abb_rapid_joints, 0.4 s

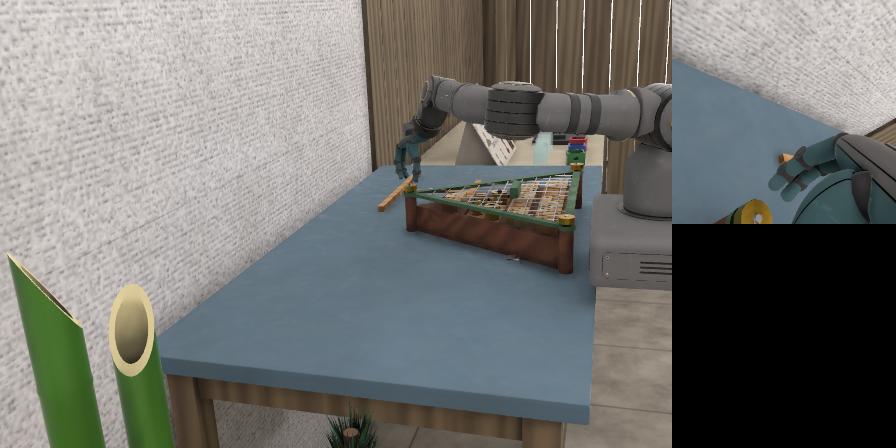R joints -30 83 -90 92 -82 -55 155, 566 -217 130, 1 0 -100, 75 -67 1, 34, tips 14 16 105, 21 62 106, 6 64 105. Torso joints 582. Base. Camera 161 1293 491, 35 -89 -28, -94 -34 -8
MoveAbsJ [-30.4,82.9,-89.7,92.3,-82.0,-54.9,155.1], vmax, fine, tool0;
g_MoveTo 34.3;
Set_thumb [14.2,16.1,104.6];
Set_index [21.0,61.9,105.6];
Set_middle [6.1,64.1,105.5];
Set_torso [581.6];
Set_base [0.0,0.0,0.0];

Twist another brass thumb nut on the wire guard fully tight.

MoveAbsJ [-29.2,77.5,-97.5,88.2,-89.2,-62.7,158.7], vmax, fine, tool0;
g_MoveTo 70.4;
Set_thumb [12.9,-2.3,104.7];
Set_index [19.8,80.8,105.7];
Set_middle [5.6,80.8,105.4];
Set_base [0.2,0.1,0.0];
